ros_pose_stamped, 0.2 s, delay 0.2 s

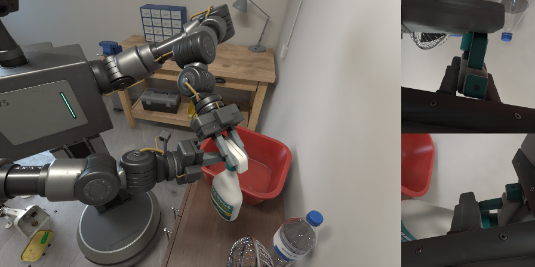R 535 386 378, 17 97 -20, 3 20 98, 0. L 588 386 425, 87 -1 -49, 0 100 -1, 24. Camera 776 166 767, -61 39 -69, 53 85 1
right_pose: {position: {x: 0.5352, y: 0.3865, z: 0.3778}, orientation: {x: 0.065, y: 0.772, z: 0.629, w: 0.054}}
right_gripper: {position: 0.0000}
left_pose: {position: {x: 0.5876, y: 0.3861, z: 0.4253}, orientation: {x: -0.002, y: 0.863, z: -0.005, w: 0.506}}
left_gripper: {position: 0.0239}

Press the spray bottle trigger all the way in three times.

right_pose: {position: {x: 0.5084, y: 0.3866, z: 0.3796}, orientation: {x: 0.072, y: 0.775, z: 0.625, w: 0.056}}
right_gripper: {position: 0.0001}
left_pose: {position: {x: 0.5821, y: 0.3849, z: 0.4266}, orientation: {x: -0.001, y: 0.865, z: 0.000, w: 0.501}}
left_gripper: {position: 0.0000}
